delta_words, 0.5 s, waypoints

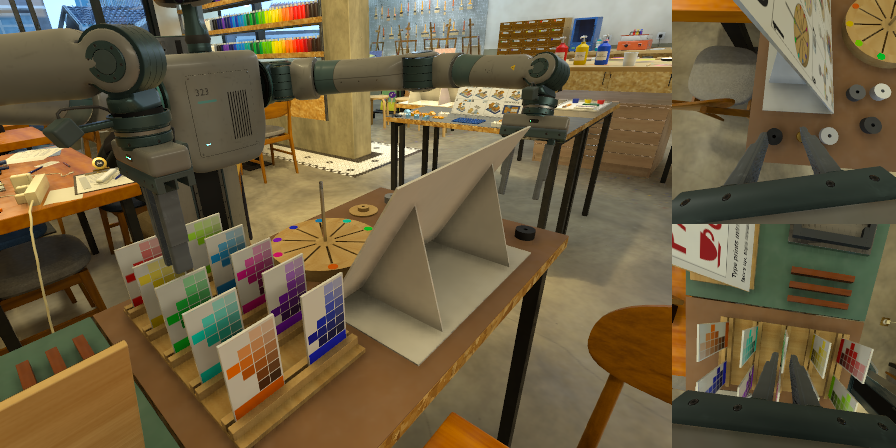R -239 263 468, -1 100 0, -71 -1 71, 21. L 392 327 809, -22 93 -30, -83 -2 55, 59. Base. Camera 431, -2 43 90, 100 6 0

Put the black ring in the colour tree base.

R left 1 tipaway 0 L right 17 down 56 near 17 tipnear 1 ccw 3 tipright 1 B500500500
